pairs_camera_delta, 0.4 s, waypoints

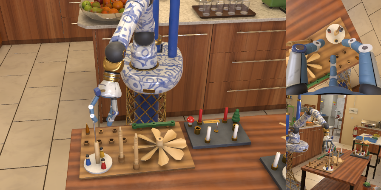R -141 91 1182, -17 97 17, -61 -24 75, 49, tips 0 -32 147, 28 16 147, -28 16 147. Base. Camera 901, 0 -84 -53

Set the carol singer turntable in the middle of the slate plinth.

position x=-17 y=+20 z=-4 rotation rx=-1.2 ry=+1.3 rz=+0.9 grip=-1 thumb thumb_x=+0 thumb_y=+1 thumb_z=+0 index index_x=+0 index_y=+0 index_z=+0 middle middle_x=+0 middle_y=+0 middle_z=+0 | base forward=+0 left=+0 turn_left=+0.0
